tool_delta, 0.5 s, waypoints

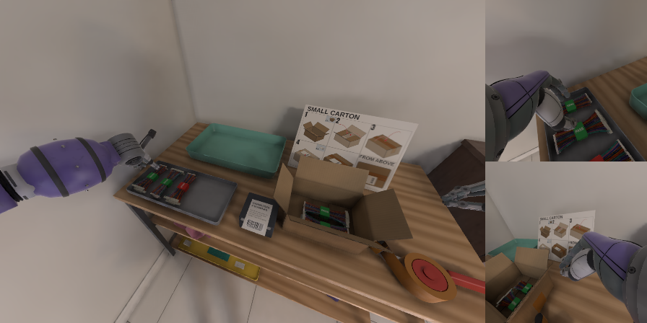R 543 362 243, -70 66 26, 22 -14 97, 0, tips 15 42 124, 22 51 126, 4 50 125, -12 51 122. L -368 446 466, 18 92 35, 91 -2 -42, 49, tips 15 -15 124, 24 -78 125, 6 -79 126, -10 -40 66. Base. Head 9 43. Camera 577, 0 68 74, 100 0 0

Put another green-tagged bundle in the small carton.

R500500500500500500500t500502499i499497499m500499499r500500500 L473441545503500492499t500500500i500500500m500499500r500500499 B500500500
